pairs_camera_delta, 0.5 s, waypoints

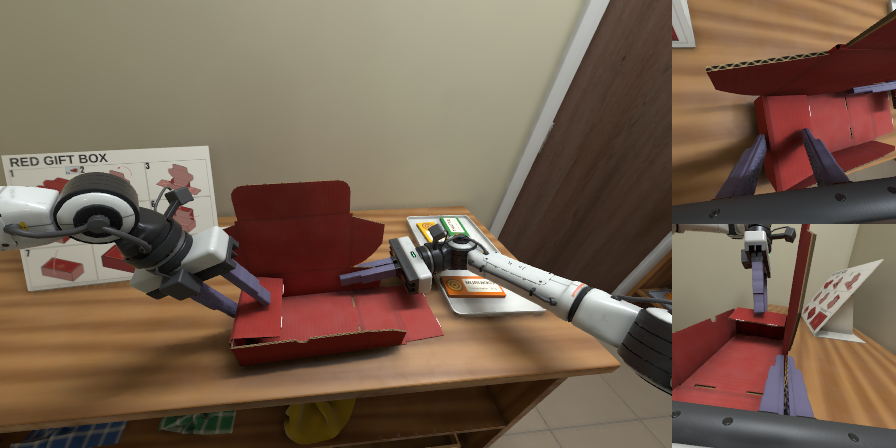R 20 116 542, -98 21 -2, -14 -57 81, 2. L -157 141 445, 35 61 71, 92 -37 -13, 54. Base. Camera 450, 0 -82 -57

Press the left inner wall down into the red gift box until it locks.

R: position x=-1 y=+3 z=+1 rotation rx=-0.2 ry=+0.3 rz=+0.1 grip=-2 | L: position x=+6 y=+14 z=+5 rotation rx=+8.5 ry=-11.2 rz=+11.0 grip=-1 | base forward=+0 left=+0 turn_left=+0.0
